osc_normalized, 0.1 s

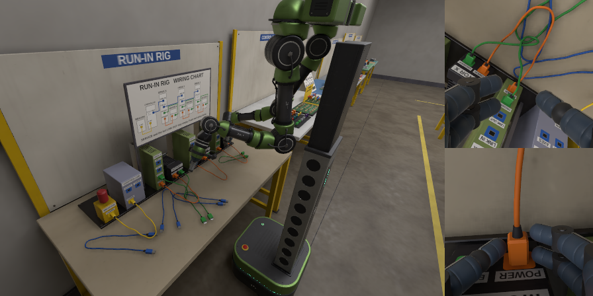R 541 -138 55, 10 5 -99, -5 100 4, 21, tips 0 -20 145, 12 18 147, -12 18 146. L 345 449 243, 41 -7 -91, -41 87 -26, 31, tips 0 24 145, 12 -23 147, -12 -23 146. Base. Camera -258 1066 843, 50 -71 -50, -80 -60 5

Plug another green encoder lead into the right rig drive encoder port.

[-0.005, 0.000, 0.006, 0.000, 0.000, 0.000, 0.62, 0.000, 0.000, 0.000, 0.000, 0.007, 0.000, 0.000, 0.000, 0.000, 0.000, 0.000, 0.000, 0.000, 0.000, 0.000, 0.52, 0.000, 0.000, 0.000, 0.000, 0.000, 0.000, 0.000, 0.000, 0.000, 0.000, 0.000, 0.000]
